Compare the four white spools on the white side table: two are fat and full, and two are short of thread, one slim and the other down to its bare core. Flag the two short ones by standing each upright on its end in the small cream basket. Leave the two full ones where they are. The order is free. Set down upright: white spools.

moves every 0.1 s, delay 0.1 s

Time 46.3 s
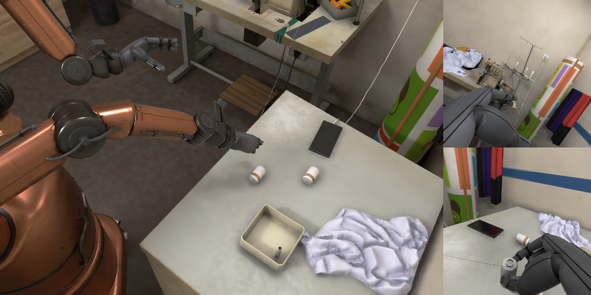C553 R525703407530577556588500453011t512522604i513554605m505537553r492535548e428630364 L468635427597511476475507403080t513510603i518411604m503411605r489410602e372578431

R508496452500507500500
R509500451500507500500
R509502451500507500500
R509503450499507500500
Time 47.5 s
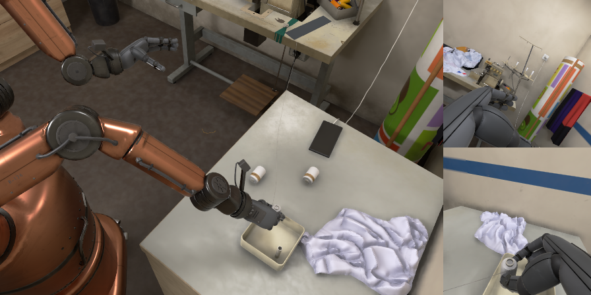C553 R535704354543577546573500432011t513522604i513554605m505537553r492536548e431629359 L468635426597511476475507403080t513510603i518411604m503411605r489410602e372578431

hold
hold
hold
hold
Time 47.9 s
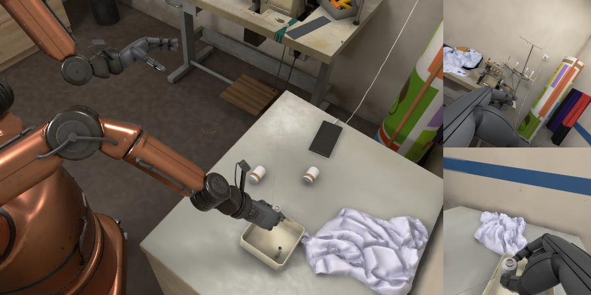C553 R535704354543578546573500431011t513522604i513554605m505537553r492536548e431629358 L468635427597511476475506403080t513510603i518411604m503411605r489410602e372578431

hold
hold
hold
hold
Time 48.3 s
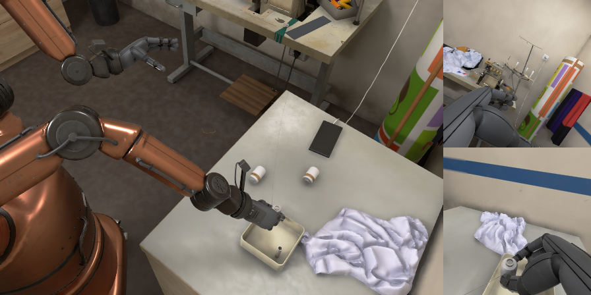C553 R535704354543578546573500431011t513522604i513554605m505537553r492536548e431629358 L468635427597511476475506403080t513510603i518411604m503411605r489410602e372578431

hold
hold
hold
R500515500
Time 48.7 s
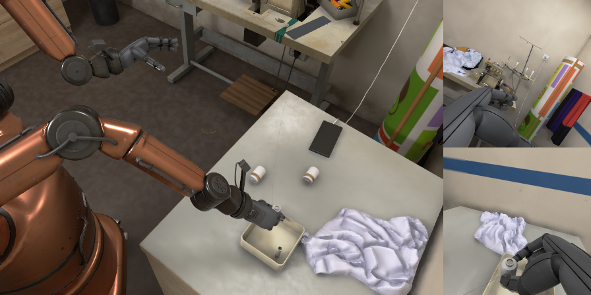C553 R535704354543578546573500431011t513522604i513554605m505537553r492536548e431629358 L468635427597511476475506403080t513510603i518411604m503411605r489410602e372578431

R501529500501500501500
R501532501
R500525501
R500519500
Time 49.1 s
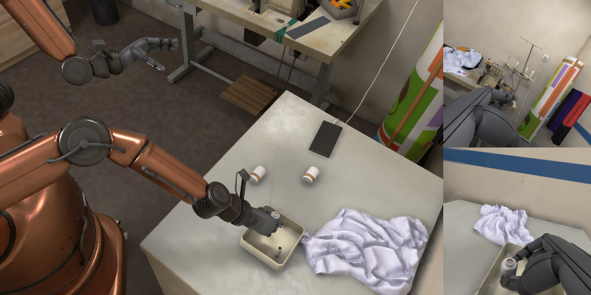C553 R535715354543578546573501431011t513522604i513554605m505537553r492536548e432637360 L468636426596511476475506403080t513510603i518411604m503411605r489410602e372578431

R500514500
R500511500
R500508501
hold
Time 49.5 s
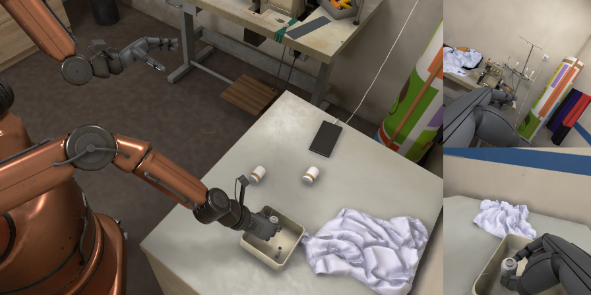C553 R535721354543577547573501431011t513522604i513554605m505537553r492536548e433645361 L468635427597511476475506403080t513510603i518411604m503411605r489410602e372578431

hold
hold
hold
Rt501510498i501489497r500501499
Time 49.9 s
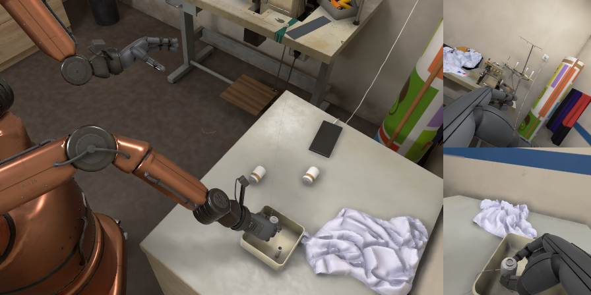C553 R535721354543577547573501431011t513522604i513554605m505537553r492536548e433645361 L468635427597511476475506403080t513510603i518411604m503411605r489410602e372578431

Rt500504499i500495499
Rt500499500i500501500r500499500
Rt500497500i500503500r500499501
Rt500496500i500505500
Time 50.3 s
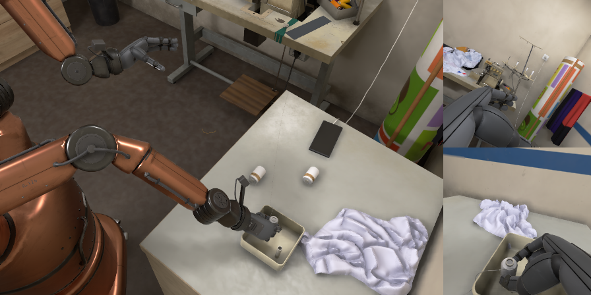C553 R535721354543577547573501431014t513520604i513556605m505537553r492535547e433645362 L468635427597511476475506403080t513510603i518411604m503411605r489410602e372578431

Rt500491500i500511500m500499503r500499503
Rt500493500i500509500m500500505r500499505
Rt500496500i500506500m500500505
Ri500501500m500500505r500499505
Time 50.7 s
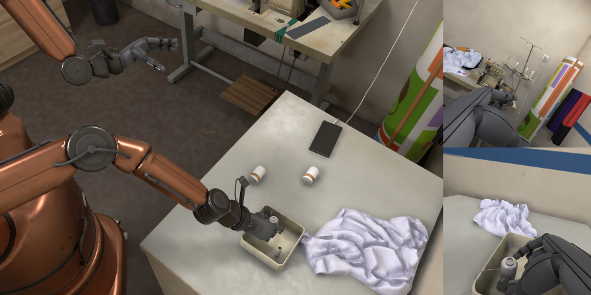C553 R535721354543578546573501431026t513513604i513566605m505537557r492534552e433645361 L468635427597511476475506403080t513510603i518411604m503411605r489410602e372578431

Rm500500504
R499499499m500500504
R495487494r500500501
R489472489
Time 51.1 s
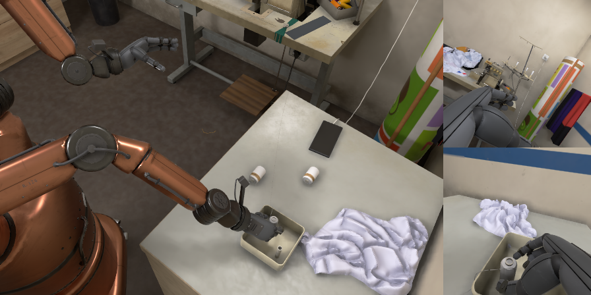C553 R534719353543578546573501431025t513513604i513565606m505537562r492533555e432643362 L468636427597511476475506403080t513510603i518411604m503411605r489410602e372578431

R480464487
R473463489
R467465492
R462468495e473465514
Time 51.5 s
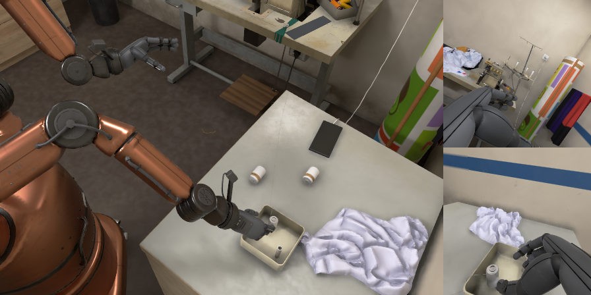C553 R523704348543577546573501431025t513513604i513565606m505537562r492534555e424629368 L468635427597511476475506403080t513510603i518411604m503411605r489410602e372578431

R460470497e471466512
R462473497501500501500e471470510
R467476497e474475508
R474481498e479480505
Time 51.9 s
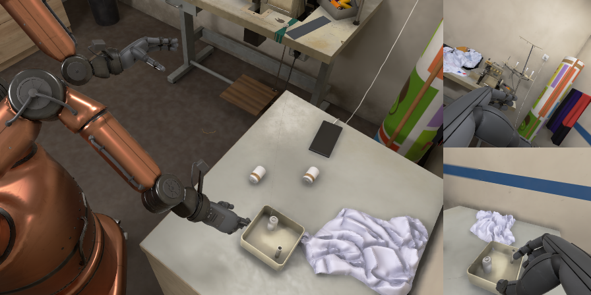C553 R507692347543577547573502431025t513513604i513565606m505537562r492534555e412617373 L468635427597511476475506403080t513510603i518411604m503411605r489410602e372578431

R485489499e487488502
R494496500e495495500
Re499498499
R500500500
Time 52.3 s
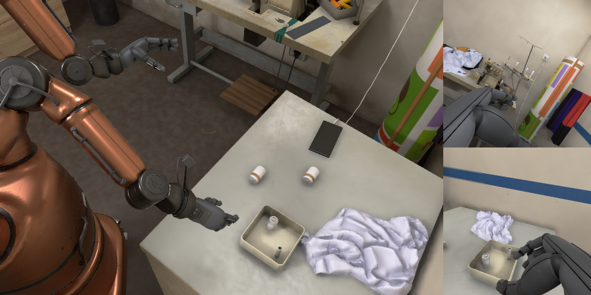C553 R503689347543577547573502431025t513513604i513565606m505537562r492534555e408614374 L468636427596511476475506403080t513510603i518411604m503411605r489410602e372578431

hold
hold
hold
hold
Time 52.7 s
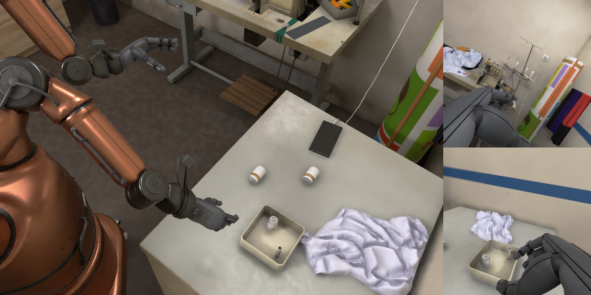C553 R503689347542577547573502431025t513513604i513565606m505537562r492534555e408613374 L468635427597511476475506403080t513510603i518411604m503411605r489410602e372578431

hold
hold
hold
hold
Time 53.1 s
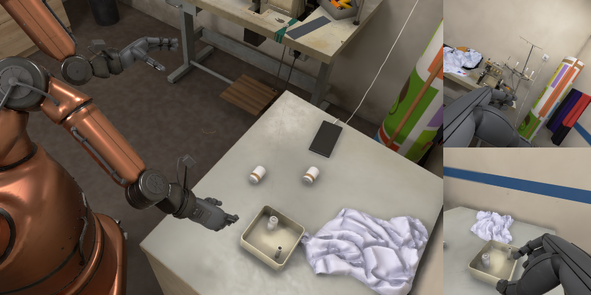C553 R503689347542577547573502431025t513513604i513565606m505537562r492534555e408613374 L468635427597511476475506403080t513510603i518411604m503411605r489410602e372578431

done
